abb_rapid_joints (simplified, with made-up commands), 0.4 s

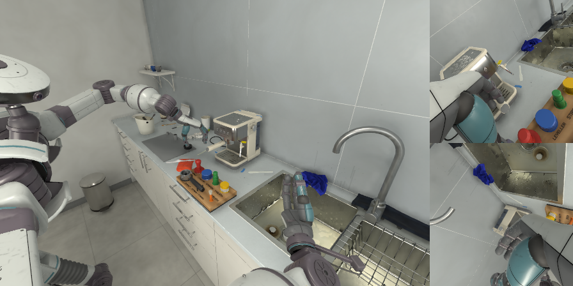R joints 115 91 -111 89 25 54 -117, 681 -590 325, 52 49 70, 47 53 -71, 36, tips 21 30 153, 34 86 155, 9 86 155. L joints 125 39 -101 112 65 -62 62, 720 14 225, 3 -1 -100, -94 35 -3, 76, tips 22 -13 153, 33 -110 155, 9 -110 154. Torso joints 487. Base. Camera 217 -811 696, 55 71 -45, 77 -63 -5
T_ROB_R: MoveAbsJ [115.0,91.4,-111.3,89.1,25.0,53.8,-116.9], v10, fine, tool0;
T_ROB_R: g_MoveTo 36.0;
T_ROB_R: Set_thumb [21.4,29.7,153.3];
T_ROB_R: Set_index [33.7,85.7,154.7];
T_ROB_R: Set_middle [8.9,86.4,154.8];
T_ROB_L: MoveAbsJ [125.0,38.7,-100.8,112.1,64.7,-62.1,61.8], v10, fine, tool0;
T_ROB_L: g_MoveTo 76.5;
T_ROB_L: Set_thumb [21.8,-12.9,153.3];
T_ROB_L: Set_index [33.5,-109.9,154.6];
T_ROB_L: Set_middle [8.9,-109.6,154.4];
Set_torso [487.1];
Set_base [0.0,0.0,0.0];

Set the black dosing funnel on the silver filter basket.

T_ROB_R: MoveAbsJ [115.2,91.4,-111.2,89.1,25.0,53.7,-116.7], v10, fine, tool0;
T_ROB_R: Set_thumb [21.3,29.6,153.3];
T_ROB_R: Set_middle [9.0,86.3,154.7];
T_ROB_L: MoveAbsJ [123.2,47.2,-103.1,108.0,64.3,-58.9,56.3], v400, fine, tool0;
T_ROB_L: g_MoveTo 84.6;
T_ROB_L: Set_thumb [21.7,-5.6,153.3];
T_ROB_L: Set_index [33.5,-110.5,154.6];
T_ROB_L: Set_middle [8.9,-110.7,154.4];
Set_torso [486.0];
Set_base [-0.1,0.1,0.0];
